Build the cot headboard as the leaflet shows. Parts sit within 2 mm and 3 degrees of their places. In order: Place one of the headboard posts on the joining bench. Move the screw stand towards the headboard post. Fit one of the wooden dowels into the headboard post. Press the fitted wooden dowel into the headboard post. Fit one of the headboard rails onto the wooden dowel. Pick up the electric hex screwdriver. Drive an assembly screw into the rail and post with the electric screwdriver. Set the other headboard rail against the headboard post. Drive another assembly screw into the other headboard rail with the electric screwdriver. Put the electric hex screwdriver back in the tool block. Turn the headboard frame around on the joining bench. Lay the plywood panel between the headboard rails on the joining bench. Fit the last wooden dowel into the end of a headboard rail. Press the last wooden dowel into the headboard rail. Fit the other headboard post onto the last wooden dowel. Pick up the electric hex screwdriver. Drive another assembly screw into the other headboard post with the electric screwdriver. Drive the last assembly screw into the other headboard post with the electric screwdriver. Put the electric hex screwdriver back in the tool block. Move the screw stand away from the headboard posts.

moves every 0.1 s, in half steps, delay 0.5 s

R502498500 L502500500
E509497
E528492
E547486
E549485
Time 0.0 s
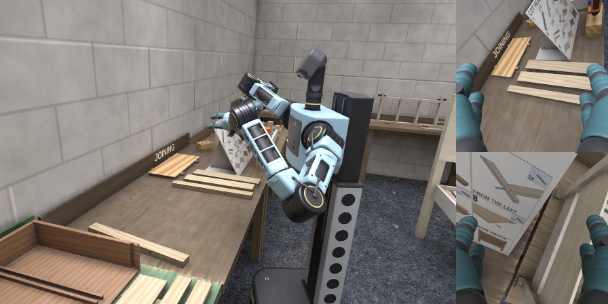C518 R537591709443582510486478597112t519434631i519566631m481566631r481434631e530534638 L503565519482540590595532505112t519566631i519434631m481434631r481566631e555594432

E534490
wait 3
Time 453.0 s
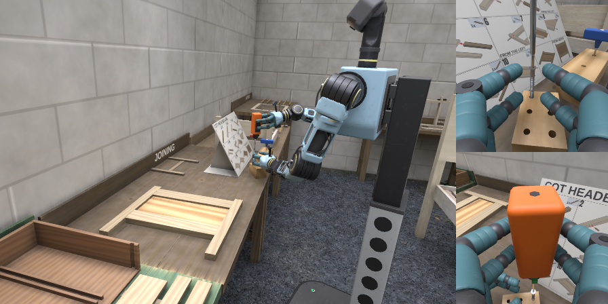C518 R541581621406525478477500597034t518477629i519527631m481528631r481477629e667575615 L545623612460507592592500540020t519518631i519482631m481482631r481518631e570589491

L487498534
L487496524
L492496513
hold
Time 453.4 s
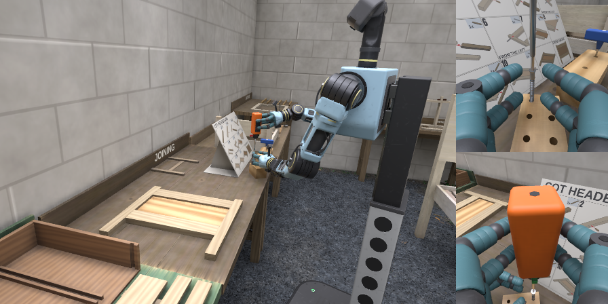C518 R541581621406525478477500597034t518477629i519527631m481528631r481477629e667575615 L543623615460507592592500540020t519518631i519482631m481482631r481518631e570588494

L500498500
hold
hold
Lm500502500r500498500
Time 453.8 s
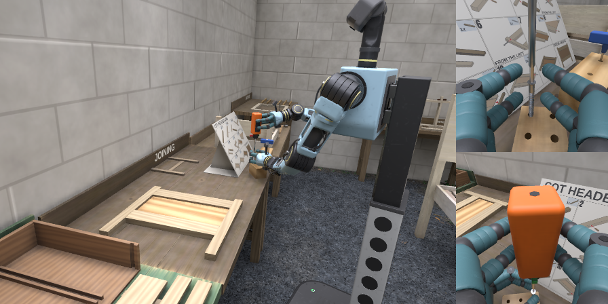C518 R541581621406525478477500597034t518477629i519527631m481528631r481477629e667575615 L541623621460507592592500540020t519518631i519482631m481482631r481518631e568585501

Lm500504499r500496499
Lm500504499
Lm500504498r500496498
Lm500504499r500496499
Lm500504499
hold
Lm500503499r500497499
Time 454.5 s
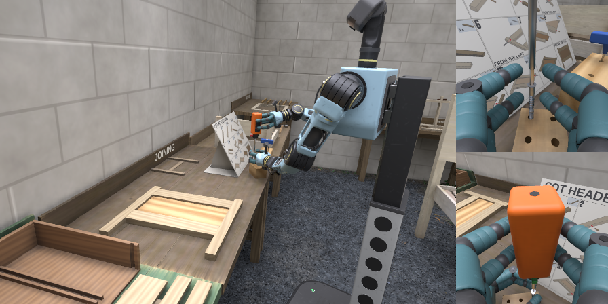C518 R541581621406525478477500597034t518477629i519527631m481528631r481477629e667575615 L541623621460507592592500540020t519518631i519482631m481483631r481517631e568584503

Lm500503499r500497499
hold
Lr500497499
Lr500498500
hold
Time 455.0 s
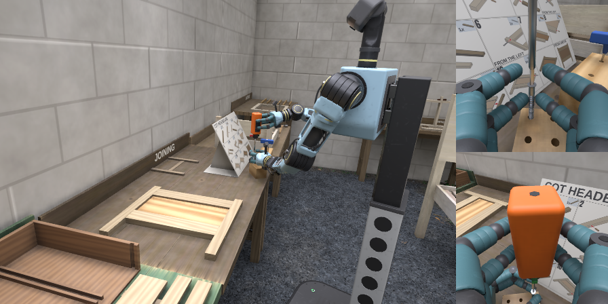C518 R541581621406525478477500597034t518477629i519527631m481528631r481477629e667575615 L541623621460507592592500540020t519518631i519482631m481489629r481512629e568584503

hold
R501490497
R501482497
R501464497
R501448497 L501496497
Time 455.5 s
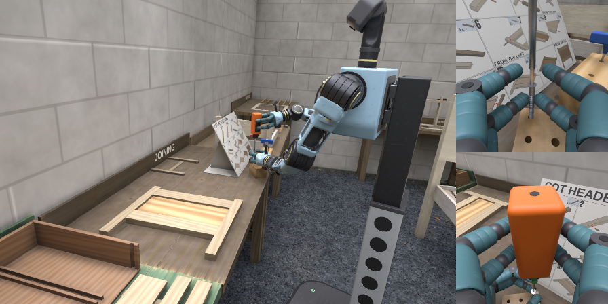C518 R541581621406525478477500597034t518477629i519527631m481528631r481477629e667575615 L541623621460507592592500540020t519518631i519482631m481490629r481510629e568584503

R502438496 L501486497
R502436496 L503476493
R501452494 L511476478
L518480459
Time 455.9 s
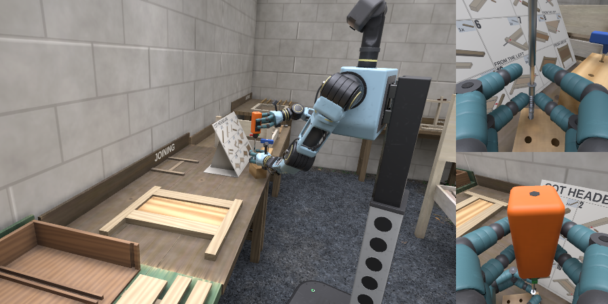C518 R541580621406525478477500597034t518477629i519527631m481528631r481477629e667575615 L541623621460507592592500540020t519518631i519482631m481490629r481510629e568584503

L523486442
L526490439
L519492453
hold
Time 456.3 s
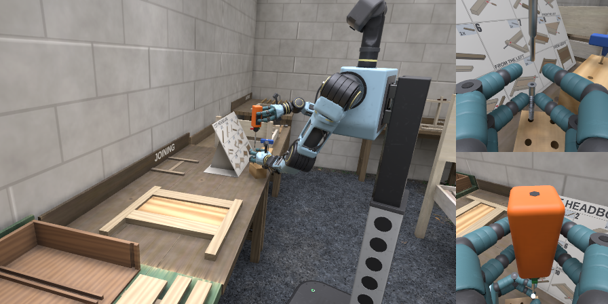C518 R541571621406525478477500597034t518477629i519527631m481528631r481477629e667573618 L541621621460507591592500540020t519518631i519482631m481490629r481510629e568585502

L505496489
hold
hold
R502496496
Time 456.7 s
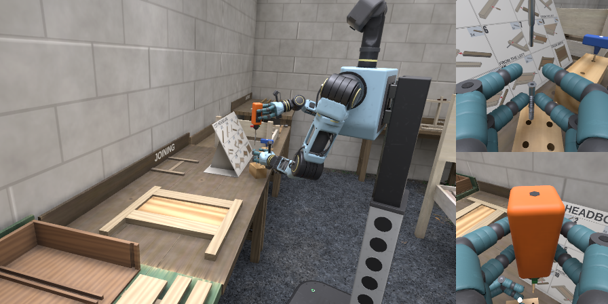C518 R541569621406525478477499597034t518477629i519527631m481528631r481477629e666572619 L544620613460507592592500540020t519518631i519482631m481490629r481510629e572589492

hold
hold
R502496496
hold
